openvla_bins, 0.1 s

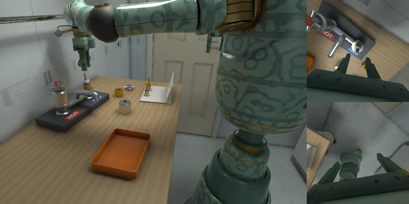R 354 -301 1074, -3 89 45, 81 -24 53, 110. L -285 -153 793, -3 89 45, -7 -45 89, 45. Base. Camera 409, 3 -89 -45

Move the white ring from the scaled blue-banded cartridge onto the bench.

128 128 128 128 128 128 255 127 129 128 128 128 128 104 128 128 128
